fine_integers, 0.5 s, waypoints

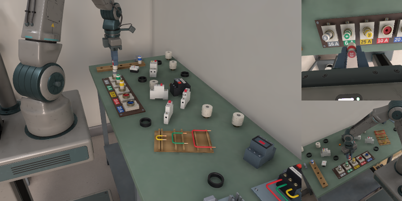R 355 319 943, 0 2 -100, 1 -100 -2, 20. Base. Camera 137 -729 1378, 30 80 -52, 94 -35 0
35471,31893,94326,-31262,-173,35,1993,0,0,0

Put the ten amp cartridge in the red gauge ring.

36643,20516,91762,-31391,-36,5,0,0,1,1
